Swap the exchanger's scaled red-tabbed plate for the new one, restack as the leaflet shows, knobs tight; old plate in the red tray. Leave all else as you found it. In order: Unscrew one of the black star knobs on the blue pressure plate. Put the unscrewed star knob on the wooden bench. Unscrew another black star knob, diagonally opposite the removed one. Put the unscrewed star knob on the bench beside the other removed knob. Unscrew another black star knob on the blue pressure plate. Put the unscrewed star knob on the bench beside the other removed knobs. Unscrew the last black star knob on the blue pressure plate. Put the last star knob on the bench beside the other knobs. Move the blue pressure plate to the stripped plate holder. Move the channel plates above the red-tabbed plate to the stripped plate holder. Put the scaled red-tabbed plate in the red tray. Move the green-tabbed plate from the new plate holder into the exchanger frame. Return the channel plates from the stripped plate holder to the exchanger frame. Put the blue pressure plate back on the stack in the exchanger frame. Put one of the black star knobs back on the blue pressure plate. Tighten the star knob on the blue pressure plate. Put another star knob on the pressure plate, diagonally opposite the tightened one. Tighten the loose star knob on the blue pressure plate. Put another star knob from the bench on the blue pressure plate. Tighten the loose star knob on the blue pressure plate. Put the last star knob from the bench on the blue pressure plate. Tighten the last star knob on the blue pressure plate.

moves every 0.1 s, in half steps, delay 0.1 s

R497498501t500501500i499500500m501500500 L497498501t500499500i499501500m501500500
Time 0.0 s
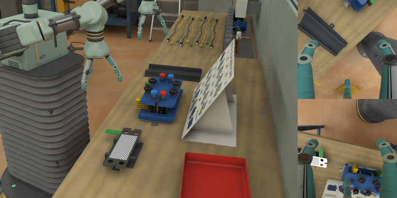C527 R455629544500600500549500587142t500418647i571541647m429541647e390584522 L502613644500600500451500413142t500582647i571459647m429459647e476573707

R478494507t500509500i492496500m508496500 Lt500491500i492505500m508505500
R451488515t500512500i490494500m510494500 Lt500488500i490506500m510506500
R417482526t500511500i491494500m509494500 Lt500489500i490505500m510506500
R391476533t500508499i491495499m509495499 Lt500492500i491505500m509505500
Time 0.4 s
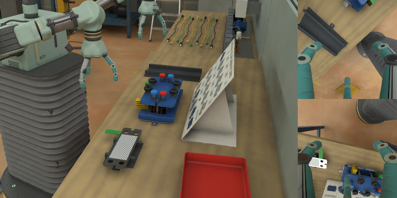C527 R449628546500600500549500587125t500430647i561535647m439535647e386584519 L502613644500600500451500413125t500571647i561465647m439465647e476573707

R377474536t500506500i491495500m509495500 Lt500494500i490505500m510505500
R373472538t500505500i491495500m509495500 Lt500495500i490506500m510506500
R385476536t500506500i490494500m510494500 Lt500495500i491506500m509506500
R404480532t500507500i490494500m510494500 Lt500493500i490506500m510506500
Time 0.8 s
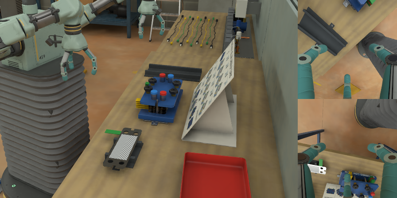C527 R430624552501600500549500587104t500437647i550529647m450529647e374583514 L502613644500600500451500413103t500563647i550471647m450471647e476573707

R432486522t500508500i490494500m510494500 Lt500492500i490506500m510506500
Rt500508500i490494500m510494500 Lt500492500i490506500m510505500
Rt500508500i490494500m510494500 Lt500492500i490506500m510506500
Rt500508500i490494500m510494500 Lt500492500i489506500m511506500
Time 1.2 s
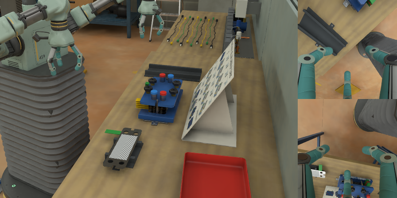C527 R422622555500600500549500587079t500447647i538522647m462522647e369583513 L502613644500600500451500413079t500554647i538478647m461478647e476573707

Rt500508500i489494500m511494500 Lt500491500i489506500m511506500
Rt500511500i490494500m510495500 Lt500489500i491505500m509505500
Rt500512500i495497500m505497500 Lt500488500i495503500m505503500
Rt500512500i497498500m503498500 Lt500488500i497502500m503502500
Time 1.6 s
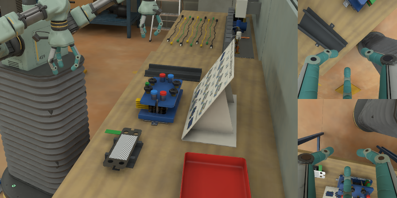C527 R422622555500600500549500587054t500459647i527516647m473516647e369583513 L502613644500600500451500413054t500541647i528484647m472484647e476573707

R496496502t500505500i498499500 L496496502t500497499i497501499m502501499
Rt500512496i482490493m518490493 L496494502t500487496i482510493m518510493
R495494504t500504499i497499499m502498499 Lt500496499i498501499m502501499
R496496502t500515495i484491492m516490492 Lt500485496i484509493m516509493
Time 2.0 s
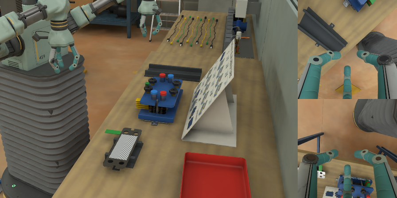C527 R421622555500600500549500587030t500471645i517510644m482510644e369583513 L502613644500600500451500413030t500529645i517490644m483490644e476573707

Rt500499502i509505503m492505503 Lt500501502i509495503m492495503
Rm492505503
Lm489494504
hold
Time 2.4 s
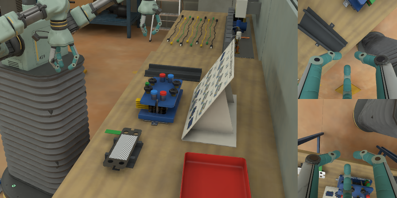C527 R421622555500600500549500587041t500471646i524514646m476514646e369583513 L502613644500600500451500413040t500529646i524486646m476486646e476573707

B505500504
B514501511
B526502520
B536502527
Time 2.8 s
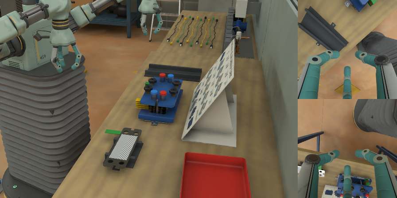C527 R427621555500600500546500589044t500470647i526515647m474515647e377583511 L505612646500600500454500411043t500530647i526485646m474485646e478573708

B544503533
L502500501 B550504538
B554505541
B556504543
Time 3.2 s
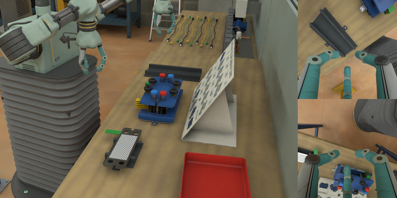C527 R455622553500600500537500593044t500470647i526515647m474515647e408583505 L523613652500600500463500407043t500530647i526485646m474485646e489573711

B555504542
B552504540
B547504535
B540503530
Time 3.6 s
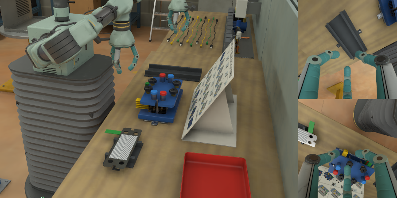C527 R484622556499600500527500596044t500470647i526515647m474515647e442583503 L541613662500600500473500404043t500530647i526485646m474485646e500573717

B530502523
B519501515
B509500507
hold
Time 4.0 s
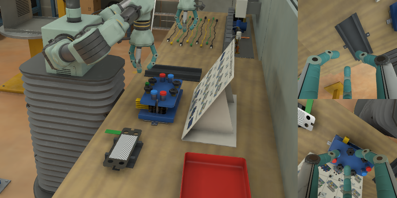C527 R496622558499600500522500598044t500470647i526515647m474515647e457583503 L548613667500600500478500403043t500530647i526485646m474485646e504573720

hold
hold
hold
hold
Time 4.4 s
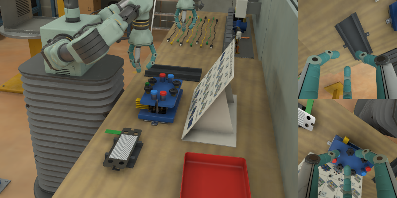C527 R495622558500600500522500598044t500470647i526515647m474515647e457583503 L547613666500600500478500403043t500530647i526485646m474485646e505573719

hold
hold
hold
R515514517500502500500
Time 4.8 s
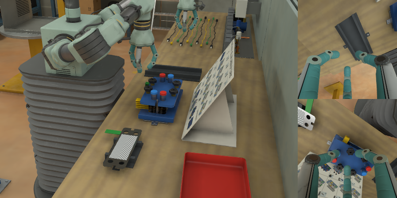C527 R495622558500600500522500598044t500470647i526515647m474515647e457583503 L547613666500600500478500403043t500530647i526485646m474485646e505573719

R532536531500506500500
R539574538500506500500 L500500500
R532600531
R518606519
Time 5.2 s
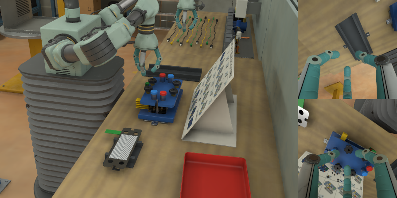C527 R500629562499600500525500597044t500470647i526515647m474515647e462586505 L547613666500600500478500403043t500530647i526485646m474485646e505573719

R506592509501502498500
R499568504
R496546502
R497526501
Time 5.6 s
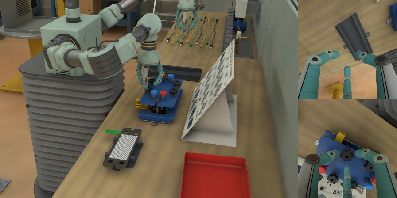C527 R502645564500600500526500597044t500470647i526515647m474515647e467598505 L547613666500600500478500403043t500530647i526485646m474485646e505573719

hold
hold
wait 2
R499496502494500498500t500505500i496497500m504497500
R499496502489500495500
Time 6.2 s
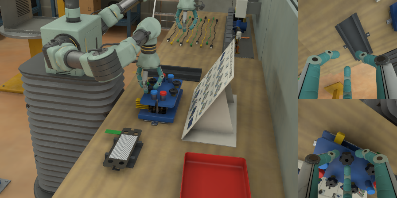C527 R502646564500600500526500597044t500470647i526515647m474515647e467599504 L547613666500600500478500403043t500530647i526485646m474485646e505573719

Rt500505500i496497500m505497500
Rt500505500i495498500m505498500
Rt500501500i495498500m505498500
Ri495498500m501500500
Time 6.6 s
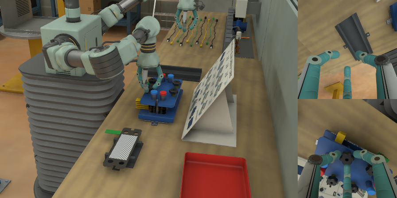C527 R502646564502600495526504597033t500475647i521512647m479512647e468597506 L547613666500600500478500403043t500530647i526485646m474485646e505573719

R499498502500498500500t500508497i492495496m509495496
R499498502499494502500t500522490i477486486m524486486
R500498500499476502500t500532482i465480473m536479473
R498498499499450502500t500534479i463478469m538478468
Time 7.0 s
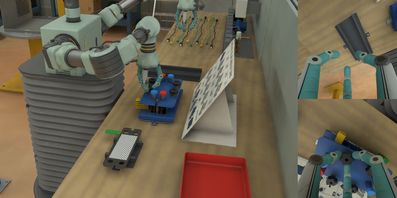C527 R502646564502600495522504597029t500476646i518511646m481512646e468597506 L547613666500600500478500403043t500530647i526485646m474485646e505573719

R498496499498412503500m537477469
R497496501497382505500t500533480i464478470
R499496502497362505500m535476470
R499496502497354508500m535475470
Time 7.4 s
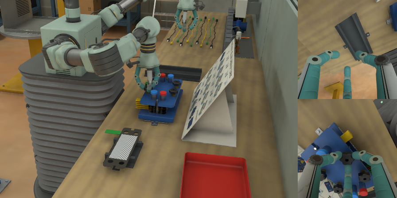C527 R502647564502600495466505594028t500477646i518511646m483513645e467594506 L547613666500600500478500403043t500530647i526485646m474485646e505573719

R500496500497352508500
R500496500496352507500
R499496502496352507500
R499496502497352505500m534474471
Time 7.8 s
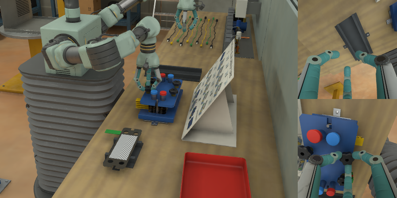C527 R502646564502600495408504538028t500477646i518511646m483513645e466590506 L547613666500600500478500403043t500530647i526485646m474485646e505573719

R501496503497350508500
R501496503497350508500
R501496503496350507500
R501496503496352507500
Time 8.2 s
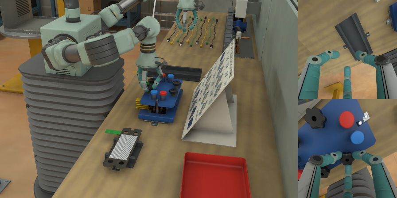C527 R502646564502600496410500457028t500478646i518511646m483513645e464587507 L547613666500600500478500403043t500530647i526485646m474485646e505573719

R499496504496352507500
R499496504496352507500
R498496503496350507500t500531482i464477469m534473471
R498496503496350507500
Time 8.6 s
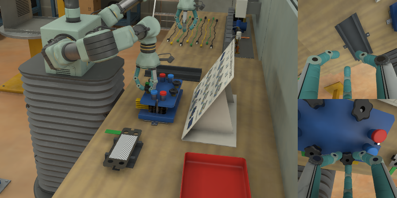C527 R502646564502600495471496404028t500478645i518512646m482513646e464584507 L547613666500600500478500403043t500530647i526485646m474485646e505573719

R498496503496350507500
R498496503496352507500m534472470
R498496503496352507500
R498496503496352507500
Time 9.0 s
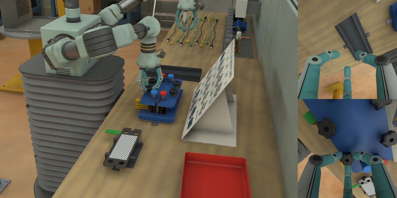C527 R502646564502600495552495415028t500478645i517512646m481513646e463581508 L547613666500600500478500403043t500530647i526485646m474485646e505573719

R496496502496352507500
R496496502496350507500
R496496502496350507500
R497496501497358508500
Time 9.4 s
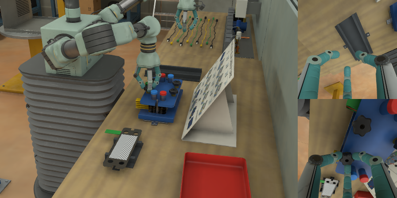C527 R502646564502600495598497482028t500478645i516512646m480512647e462579509 L547613666500600500478500403043t500530647i526485646m474485646e505573719

R497496501499398504500i467476470m536473468
R497496501499444502500
hold
hold
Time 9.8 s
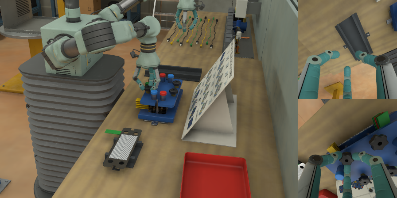C527 R502646564502600495597499526028t500477646i516512645m480511647e462578509 L547613666500600500478500403043t500530647i526485646m474485646e505573719

Ri468476472m537474468
hold
R498494499t500517492i482486488m521485487
R498488499t500501500i499500500m500499500
R498484499501512498500t500499500i501501500m499501500
R497478501501534498500t500498500i502501500m498501500
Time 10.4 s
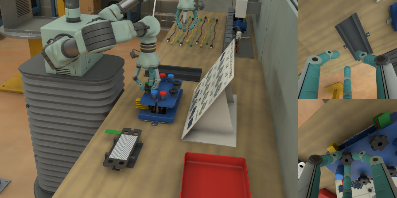C527 R502646564502600495597500526031t500476646i518513646m479512647e462577509 L547613666500600500478500403043t500530647i526485646m474485646e505573719

R497480501502568497500t500497499i502501499m498501499e498492503
R497486501503604495500t500496500i505502500m495503500
R497494501503630492500i506502501m496502500
R498498499503644492500
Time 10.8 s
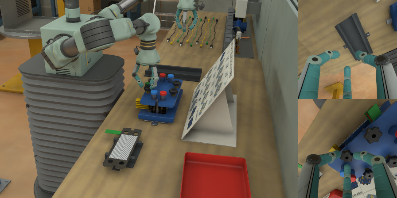C527 R502643564502600495599497487039t500472646i521514646m475514647e461577509 L547613666500600500478500403043t500530647i526485646m474485646e505573719

R498498499503646492500i504500501
R498498499504648493500i502500500
R497498501503648492500
R497498501503648492500
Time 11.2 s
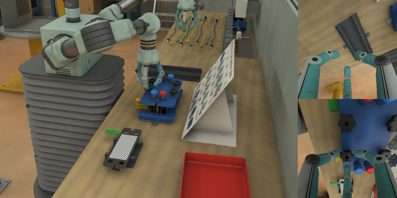C527 R502643564502600495558495418043t500471646i525515647m474515647e462579509 L547613666500600500478500403043t500530647i526485646m474485646e505573719

R497498501503648492500
R497498501503648492500
R497498501503650492500
R497498501503648492500e505512496
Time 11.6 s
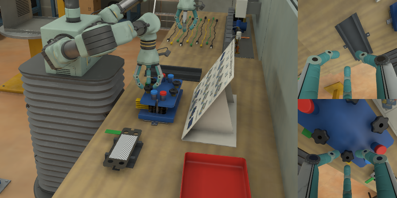C527 R502643564502600495478495403043t500471646i525515646m474515647e463581508 L547613666500600500478500403043t500530647i526485646m474485646e505573719

R497498501503648492500
R497498501503648492500
R497498501503648492500
R497498501503650492500
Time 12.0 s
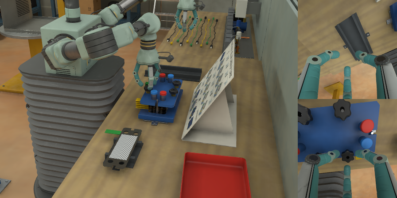C527 R502643564502600495418498442043t500471646i526515646m474515647e464583508 L547613666500600500478500403043t500530647i526485646m474485646e505573719

R498498499503648492500
R498498499503648492500
R498498499503648492500
R497498501503650492500
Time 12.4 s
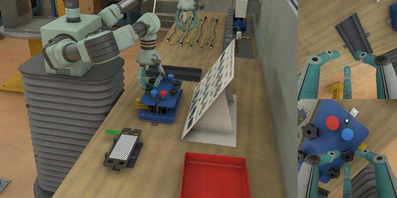C527 R502643564502600495405503532043t500471646i526515646m474515647e465587507 L547613666500600500478500403043t500530647i526485646m474485646e505573719

R497500501503650492500
R497502501503648492500
R497508501503648492500
R497514501503648492500
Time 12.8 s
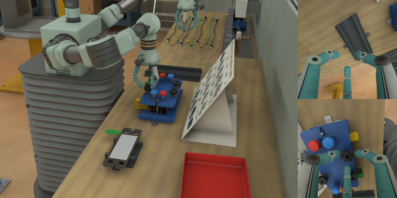C527 R502644564502600495461505592043t500471646i526515646m474515647e466591506 L547613666500600500478500403043t500530647i526485646m474485646e505573719

R497516501503624492500
R497510501502580497500
R498502499501536498500
hold
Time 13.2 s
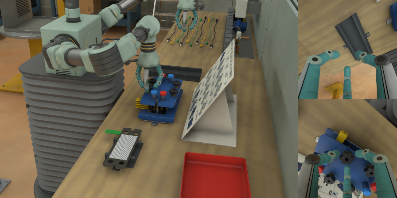C527 R502646564502600495524504597043t500471646i526515646m474515647e468595506 L547613666500600500478500403043t500530647i526485646m474485646e505573719

hold
hold
R497500501t500503500i497498500m505498500
Rt500504500i496497500
R497500501501498498500t500504500m505497500
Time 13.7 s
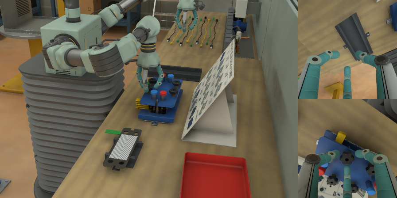C527 R502646564502600495526504597040t500472646i524514647m476514647e468595506 L547613666500600500478500403043t500530647i526485646m474485646e505573719

Rt500504500i496497500m505497499
Rt500499500i496498500m505497500
R497498501500496500500t500499500i496498500m501500500
R497498501499476502500t500507497i492496496m508495496
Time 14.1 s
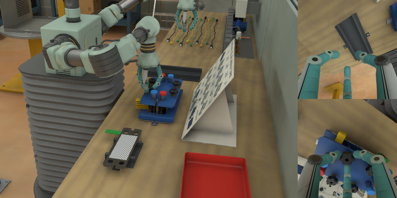C527 R502646564503600495525504597034t500474647i521512647m479512647e467596506 L547613666500600500478500403043t500530647i526485646m474485646e505573719

R497498501498450503500t500520491i477487486m524486485
R498498499498412503500t500530485i466480475m535480474e495478504
R498496499497382505500t500523489i473483482m529484481
R498496499497362505500i474482482m529485482
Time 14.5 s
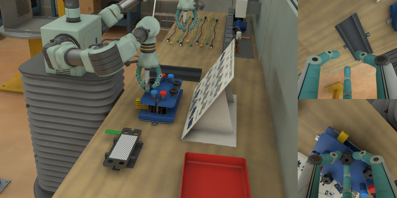C527 R502647564502600495494505600029t500476646i518512646m481510646e467593506 L547613666500600500478500403043t500530647i526485646m474485646e505573719

R499496502496356507500t500524488i473481480m530484480
R499496502496352507500t500527486i469479477m534482476
R499496502497352508500t500530483i466477472m536480472
R500496500497352508500t500531482i465476470m537480471
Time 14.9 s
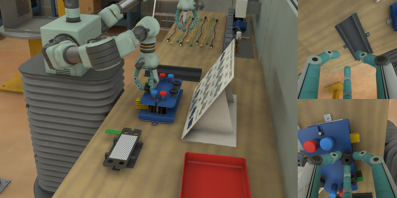C527 R502646564502600495424505565028t500477646i518513646m482511646e465589506 L547613666500600500478500403043t500530647i526485646m474485646e505573719

R500494500497352508500
R500494500496352507500
R499494502496350507500
R499494502497350505500
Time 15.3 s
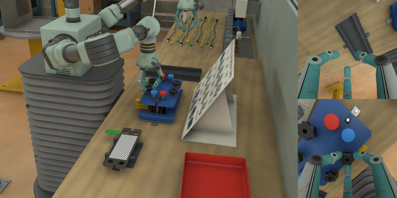C527 R502646564502600495401501487028t500477645i518513646m483512645e464586507 L547613666500600500478500403043t500530647i526485646m474485646e505573719

R499494502497350505500
R499494502496352507500i464474468m535478471
R501494503496352507500
R501494503496352507500
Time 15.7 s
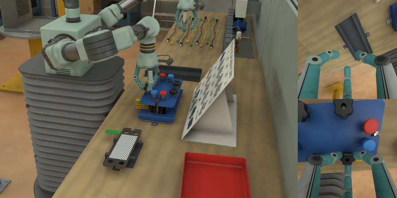C527 R502646564502600496443498418028t500478645i518513646m483512645e463583507 L547613666500600500478500403043t500530647i526485646m474485646e505573719

R501494503496350507500i465474469
R501494503496350507500
R501494503496350507500
R499494504496352507500
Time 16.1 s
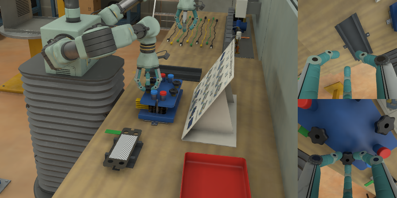C527 R502646564502600496523495403028t500478645i518513646m483512646e463581508 L547613666500600500478500403043t500530647i526485646m474485646e505573719

R499494504497352505500e498480511
R499494504495352504500
R499494504495350504500
R499494504494350506500
